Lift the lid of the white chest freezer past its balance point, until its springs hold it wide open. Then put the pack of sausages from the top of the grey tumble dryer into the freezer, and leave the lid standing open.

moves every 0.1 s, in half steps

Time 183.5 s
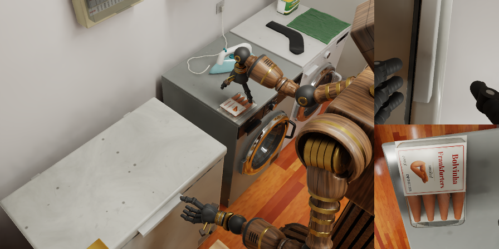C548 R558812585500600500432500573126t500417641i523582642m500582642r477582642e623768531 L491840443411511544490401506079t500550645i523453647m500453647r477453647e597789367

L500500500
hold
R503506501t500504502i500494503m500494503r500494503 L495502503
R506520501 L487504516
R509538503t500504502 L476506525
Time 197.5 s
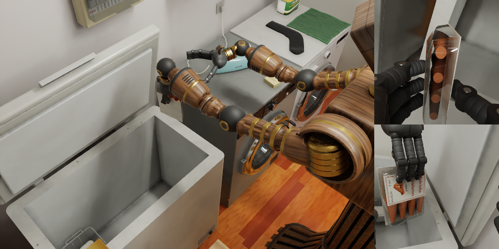C548 R507768580409520463458464583126t500420643i523578645m500578644r477577645e623758544 L475784546501596528454525415022t500521644i523481646m500481646r477481646e536737470

L475578454489468498500
L478582455491468497500
L483584456492468495500
L490584459493468497500
L495586460493470497500
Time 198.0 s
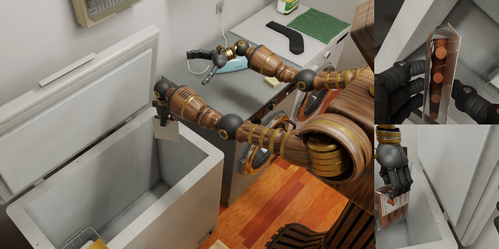C548 R507768580409520463458464584126t500420643i523578645m500578644r477577645e623758544 L470808534498598519483518403022t500521644i523481646m500481646r477481646e535744465

L501586461493470497500
L508586464493470497500
L514590467496470498500
L517588467497470499500
L520588465496472498500
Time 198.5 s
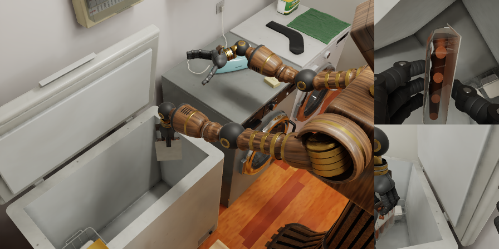C548 R507768580409520463458464584126t500420643i523578645m500578644r477577645e623758544 L472833524496599512512513402022t500521644i523481646m500481646r477481646e537752461

L521582467497472499500
L523578469497472499500
L524568470499478498500
L516550477500482500500
L512534482500488500500
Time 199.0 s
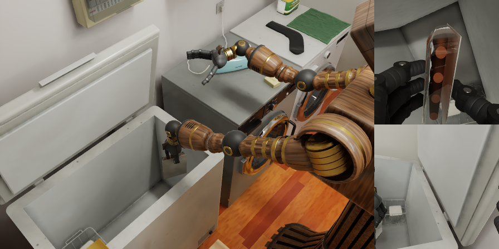C548 R507768580409520463458464584126t500420643i523578645m500578644r477577645e623758544 L478853515495599509535511407022t500521644i523481646m500481646r477481646e539758459

L508518490500492500500
hold
L500498500
hold
hold
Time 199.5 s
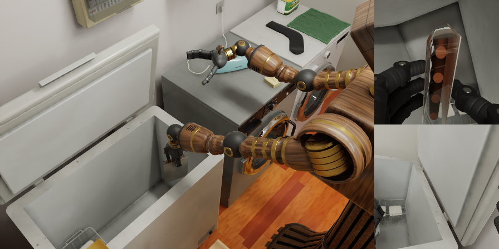C548 R507768580409520463458464584126t500420643i523578645m500578644r477577645e623758544 L478856514495599509538510408022t500521644i523481646m500481646r477481646e540759459

hold
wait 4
R502500499 L500498500e498496504
R502508499e499508503 L500506500e498506504
R502522499e499520503 L500518500e500522500
R500532500e498532501 L500532500e499532503
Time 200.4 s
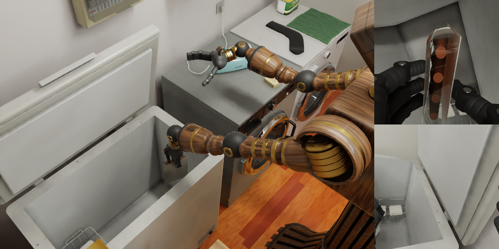C548 R507770580409520463458464583126t500420643i523578645m500578644r477577645e623760544 L479858514495599509538510408022t500521644i523481646m500481646r477481646e539761459

R500542500e498538501 L498542501e494524509
R500550500e500542500 L498550501e492524510
R502550499e500544500 L499550503e498536504
R502546499e500544500 L499546503e501544502
R503542498e500542500 L498542501e500544500
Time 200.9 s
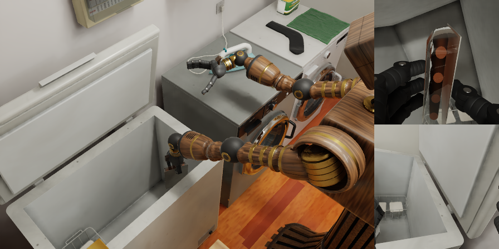C548 R507784580409520463458464583126t500420643i523578645m500578644r477577645e623772544 L479872514494599510538511408022t500521644i523481646m500481646r477481646e538770460

R502542499e500542500 L498542501e500544500
R502542499e500542500 L498542501e500544500
R502542499e500544500 L498542501e500544500
R502544499e500544500 L498542501e500544500
R502544499e500542500 L498544501e500544500
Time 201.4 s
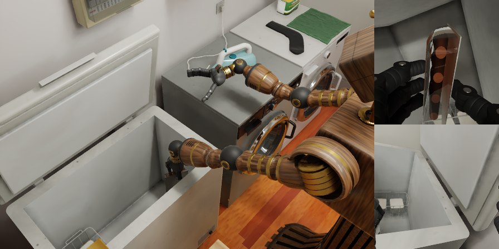C548 R507796580409520463458464583126t500420643i523578645m500578644r477577645e623784544 L479884514494599510538511408022t500521644i523481646m500481646r477481646e538783460

R502542499e500542500 L498544501e500544500
R502540499e500542500 L498540501e500544500
R502542499e500542500 L498542501e500544500
R502544499e500542500 L498542501e500544500
R502538499e500544500 L498538501e502546499
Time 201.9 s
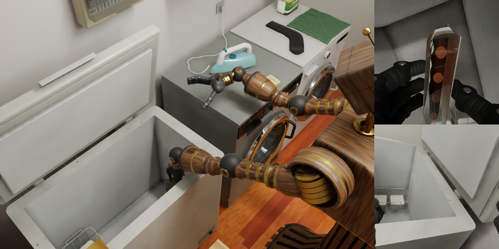C548 R507809580409520463458464583126t500420643i523578645m500578644r477577645e623797544 L479897514494599509538511408022t500521644i523481646m500481646r477481646e538795460

R502528499e500542500 L498528501e509562492
R502516499e500526500 L500516500e509546492
Le503516498
hold
hold
